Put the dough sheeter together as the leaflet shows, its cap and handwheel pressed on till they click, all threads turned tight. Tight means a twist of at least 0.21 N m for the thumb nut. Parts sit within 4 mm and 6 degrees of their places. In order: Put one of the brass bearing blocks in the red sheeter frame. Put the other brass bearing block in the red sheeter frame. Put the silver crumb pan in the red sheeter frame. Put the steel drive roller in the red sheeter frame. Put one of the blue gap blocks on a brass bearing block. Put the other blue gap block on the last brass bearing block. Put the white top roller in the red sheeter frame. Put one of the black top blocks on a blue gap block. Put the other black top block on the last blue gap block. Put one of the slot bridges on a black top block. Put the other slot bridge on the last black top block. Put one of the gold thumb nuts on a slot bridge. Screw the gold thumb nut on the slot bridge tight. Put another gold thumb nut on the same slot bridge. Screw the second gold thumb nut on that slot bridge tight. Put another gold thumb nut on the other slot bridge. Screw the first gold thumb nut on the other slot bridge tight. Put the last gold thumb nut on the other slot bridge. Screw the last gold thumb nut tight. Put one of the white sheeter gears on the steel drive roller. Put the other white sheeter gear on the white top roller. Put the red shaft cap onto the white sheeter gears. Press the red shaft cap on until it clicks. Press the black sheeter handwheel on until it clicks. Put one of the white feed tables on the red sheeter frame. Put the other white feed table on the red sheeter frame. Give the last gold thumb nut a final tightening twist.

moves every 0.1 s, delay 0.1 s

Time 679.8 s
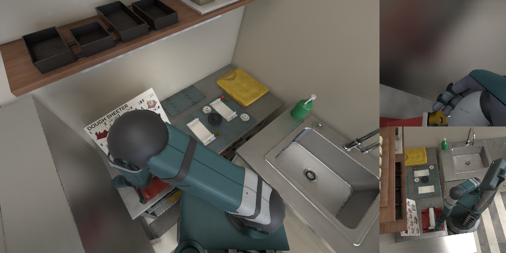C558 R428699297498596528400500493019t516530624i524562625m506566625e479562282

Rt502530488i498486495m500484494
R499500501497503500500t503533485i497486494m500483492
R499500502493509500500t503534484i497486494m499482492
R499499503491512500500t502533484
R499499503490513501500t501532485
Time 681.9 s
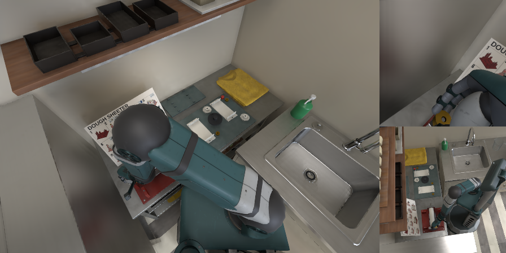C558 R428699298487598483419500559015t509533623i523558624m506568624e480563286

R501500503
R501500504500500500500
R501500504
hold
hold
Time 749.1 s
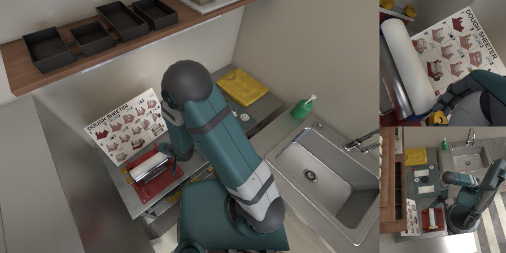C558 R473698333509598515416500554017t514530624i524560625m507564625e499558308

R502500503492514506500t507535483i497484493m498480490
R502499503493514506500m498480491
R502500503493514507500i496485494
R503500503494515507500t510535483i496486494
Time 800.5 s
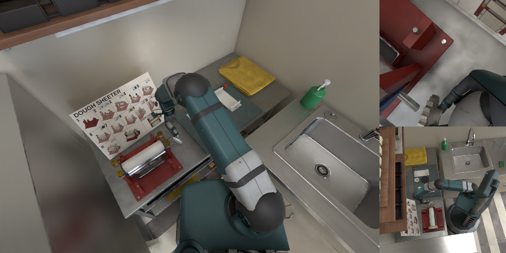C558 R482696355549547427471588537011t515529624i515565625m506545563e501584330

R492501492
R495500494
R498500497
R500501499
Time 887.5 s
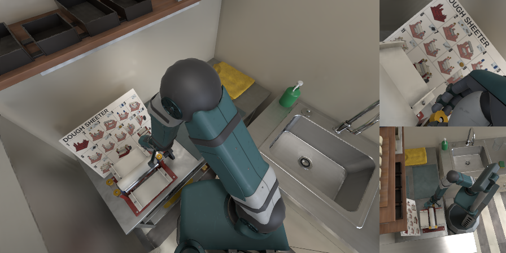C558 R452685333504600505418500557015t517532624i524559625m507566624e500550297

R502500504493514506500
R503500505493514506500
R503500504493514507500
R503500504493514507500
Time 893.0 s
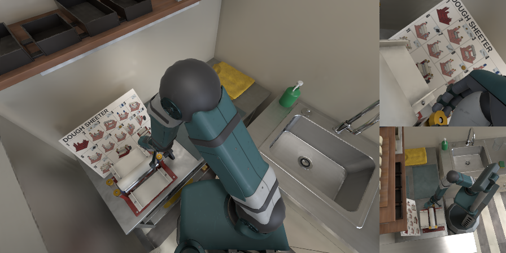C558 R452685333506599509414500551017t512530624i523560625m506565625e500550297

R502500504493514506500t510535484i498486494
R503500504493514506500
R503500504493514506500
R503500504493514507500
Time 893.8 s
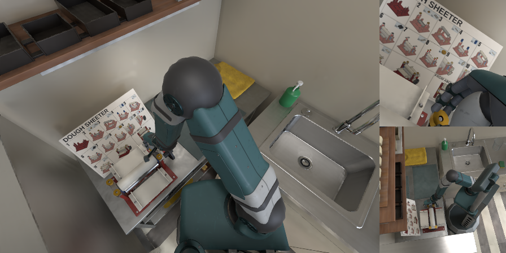C558 R453685333486599490441500581015t509532623i525559624m505565625e501550299

hold
hold
R500500500500500500500t516534484
hold
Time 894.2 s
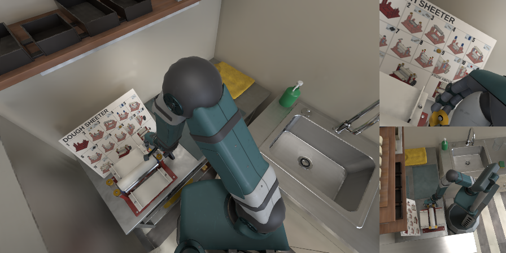C558 R453685333483598488445500584016t509532623i526559625m507565625e501550300

R500500501
Rt517534483i495485493
R500500500500500500500
hold
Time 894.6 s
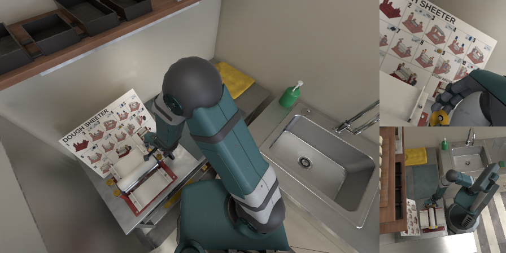C558 R452685333483598488445500583016t510532623i525559625m507566625e501550299

hold
Rt518534483m498478490
Rt514528489i496487495m498482493
Rt506511497i498495498m500493498
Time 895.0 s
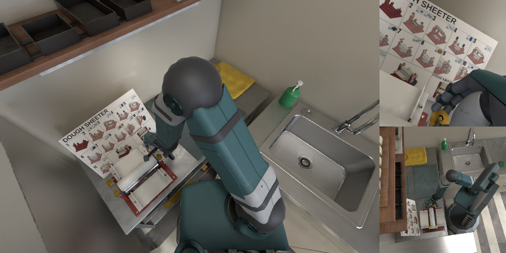C558 R452685333483598489444500583016t511532623i525560625m505566625e501550299

Rt499499500i500501500m501501500
Rt500497500i501503500m502503500
Rt501496500i501505500m501504500
Rt504493500i500509500m501507500
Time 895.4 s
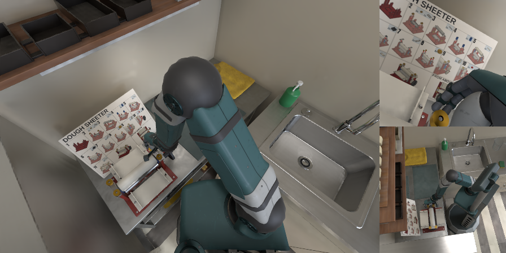C558 R452685333483598488445500583022t509529623i526562625m506569625e501550299

Rt505494501i499509500
Rt504497501i498505500m500500501
Ri499501500m500497500
R500500501503493496500
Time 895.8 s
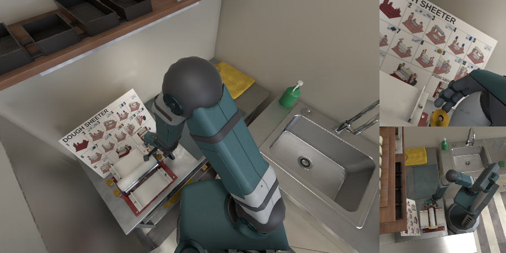C558 R452685333483598488445500583034t514523624i524571625m507573626e501550299

R499499501508483490500
R498499500511478488500
R498499498512477489500
R498500496512476490500
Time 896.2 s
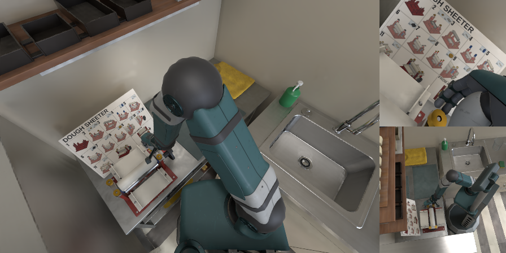C558 R453685333498600498426500567033t514523624i524571625m507571625e501550298

R498500496513477491500
R499500496515476492500
R500500496515477493500t501504500i499497500m499495500
R501501497510486496500t501505500
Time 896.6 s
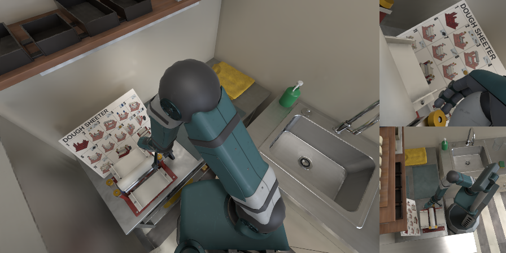C558 R453685333508597521407500537032t515523624i524570625m507571625e500550297

R500500499504495499500i500496500m500495500
R500500500t500504500i500497500m500495500
Rt500499500i500497500m500495500
Ri500497501m500500499
Ri500497500m500501499
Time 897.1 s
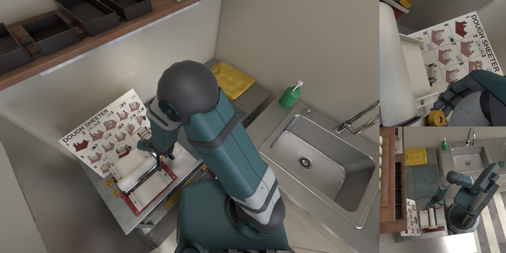C558 R453685333508596528404500529023t515527624i524565625m506565626e499550296

Ri500495500
Rt500504499i500497499m500498499
Rt501518495i499491497m500491497
Rt503529490i498486495m499486495
Rt503531488i497484494m499485494
Rt503533486i497482493m499484493
Rt503533485m499483492
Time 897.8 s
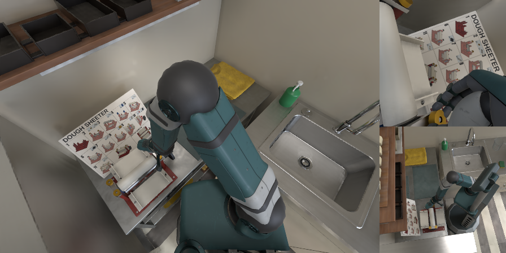C558 R453685333508596528404500529018t516531624i524562625m506564625e499550296

hold
R500499501496505501500i496482493
R500499502492511503500
R500499503491513504500
R500499503491514504500
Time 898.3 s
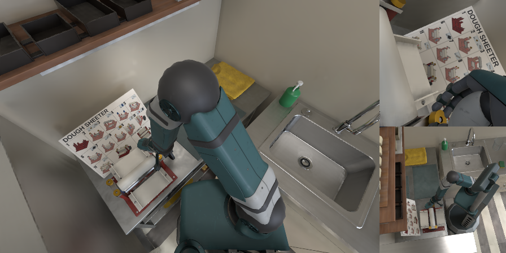C558 R453685332508597521407500536017t515531624i524561625m505564624e500550297

R501499503491514505500
R501499504492514505500
R501499504492514505500
R502499504492514506500
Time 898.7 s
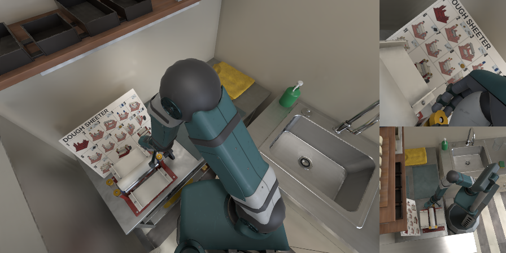C558 R452685333505600507416500554017t512531623i524559625m505564624e500550297

R502499504493514506500t509534485i497486494
R503499504493514506500
R503499504493515507500t512534485
R503500504493515507500
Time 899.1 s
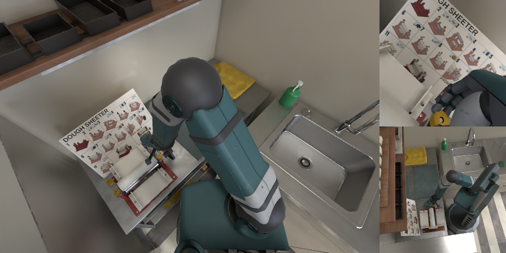C558 R452685333497600496428500569016t509531623i524558624m505566624e501550298

R504500504494514508500
R503500504495514508500t514533485m500481492
R503500504496509505500
R502499503498504502500
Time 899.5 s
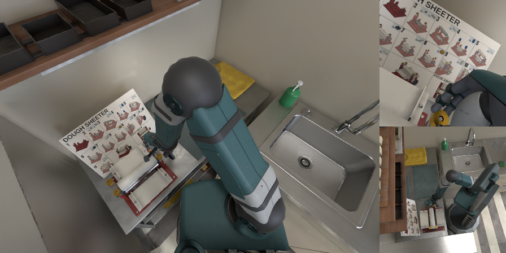C558 R453685333484598489443500582015t508532623i525558624m505565624e501550300

Rt516533485i495486494
hold
Rt517533484i496485493
R502500504
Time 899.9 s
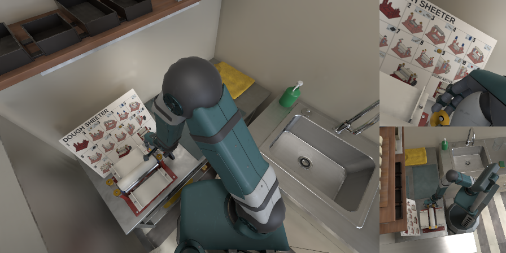C558 R452685333483598488445501584015t508532623i524559625m504565624e501550300

R501500501500500500500t518533484m501481491
hold
hold
hold
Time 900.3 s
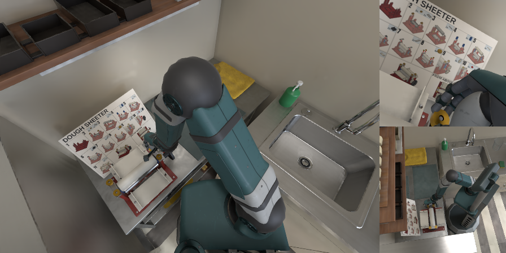C558 R452685332483598488445500583015t509532623i525559625m504565624e501550299

Rt516530487m501482492
Rt508514496i498493497m501492497
Rt500499500i500501500m499500500
Rt500498500i500503500m499502500
Rt501496500i500505500m499504500
Rt503491500i500511500m501509500
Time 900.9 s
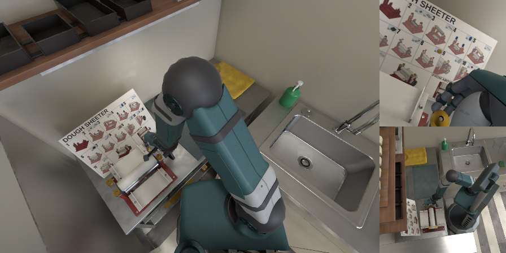C558 R452685333483598488445500584021t508529623i525561625m504568625e501550299

Rt506491501i499512500m502507500
Rt505495501i499508500m502501500
Rt503499501i499502501
R501496501
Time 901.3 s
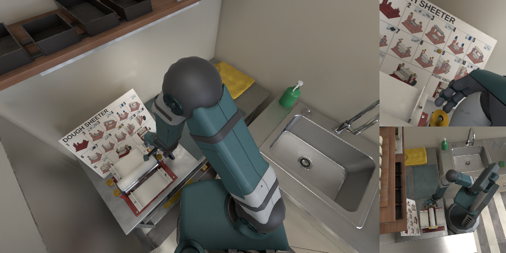C558 R452685333483598488445501584038t514521624i525573625m506574625e501550299

R501490502500501500500t501500500
R501484502m501500501
R501480501
R501484500
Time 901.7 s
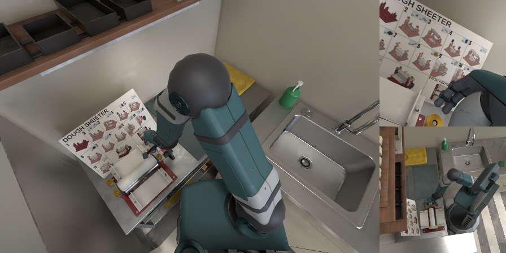C558 R453680334482598488446500584036t515521624i524572626m506573625e503548297

R501493500
hold
hold
hold
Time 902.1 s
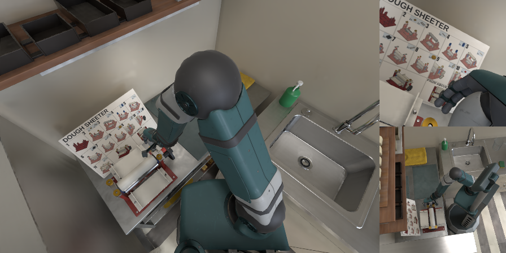C558 R453677334482598488446501584037t515521624i524572626m507573626e506545295

hold
hold
R499500500
hold
hold
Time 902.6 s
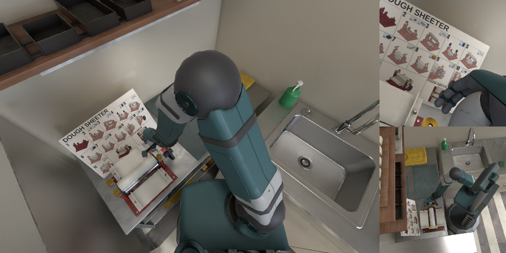C558 R453677334482598488446501584037t515521624i524572626m507573626e506545295

R506484498500501500500t500498501i500502500m500502500
R512467498500502500500t500494501i500506500m500506500
R516458497500502500500t500488500i500512500m500512500
R517455497500502500500t500496500i500504500m500504500
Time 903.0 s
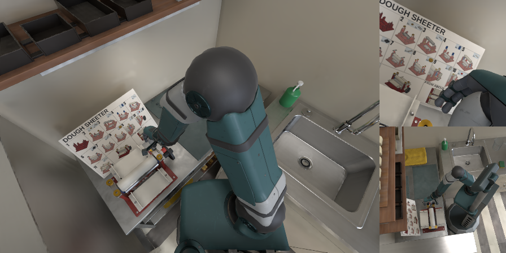C558 R455670333482598488447501585041t515519625i524575626m507575626e512540290

R517451497500503500500t500489500i500510500m500510500
R517452497500503500500t500492500
R511469497
R504489499
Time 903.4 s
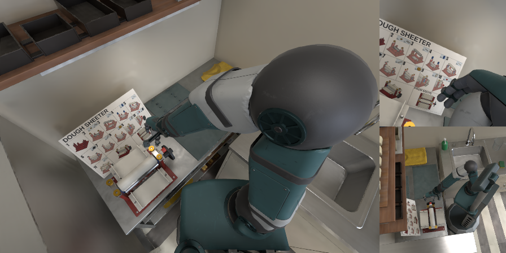C558 R462650332481598489451500587065t515507625i524587626m507587626e530531275

hold
hold
hold
hold
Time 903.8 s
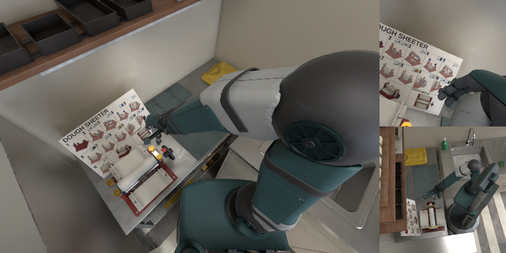C558 R463647332481598489451500587069t515505625i524589626m507589626e533530273

hold
R500500500
hold
hold
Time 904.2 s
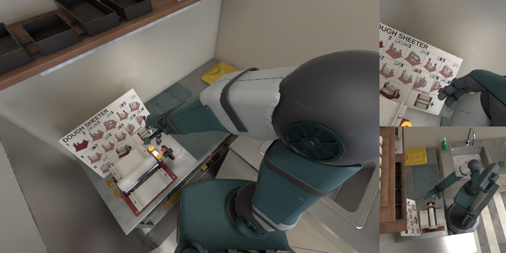C558 R463647331481598489451500587069t515505625i524589626m507589626e533530273

hold
hold
hold
hold
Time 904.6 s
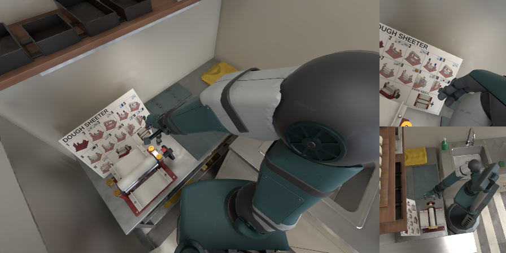C558 R463647331481598489451500587069t515505625i524589626m507589626e533530273

hold
hold
hold
hold
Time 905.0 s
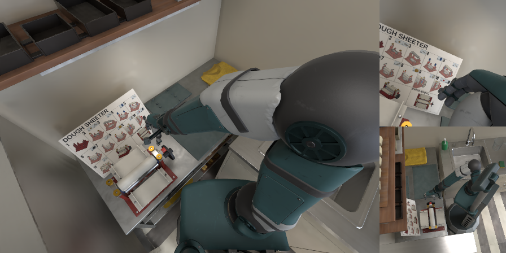C558 R463647331481598489451500587069t515505625i524589626m507589626e532530273

hold
hold
hold
hold
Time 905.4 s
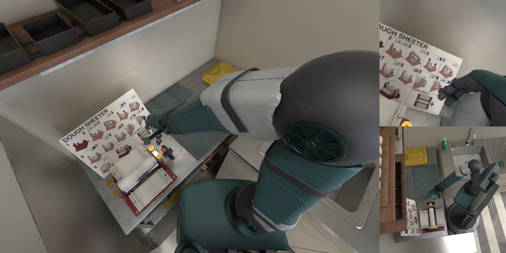C558 R463647332481598489451500587069t515505625i524589626m507589626e532530273

done
